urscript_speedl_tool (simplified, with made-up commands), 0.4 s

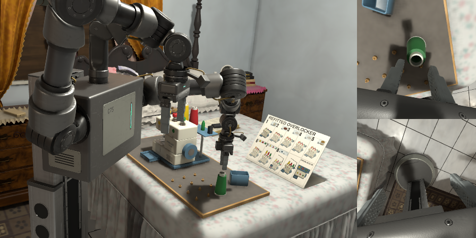R 6 306 921, 0 100 0, -34 0 -94, 110. L 254 680 1473, 0 100 -1, 8 -1 -100, 42. Base. Camera 1529, 2 30 95, 100 -7 0

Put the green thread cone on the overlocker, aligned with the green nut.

right: speedl(in_tool([0.000, 0.000, 0.000, 0.00, 0.00, 0.00]), a=5)
right: rq_move(0)
left: speedl(in_tool([0.001, -0.001, 0.080, 0.00, 0.00, 0.00]), a=5)
left: rq_move(158)
set_base([0.000, 0.000, 0.000])
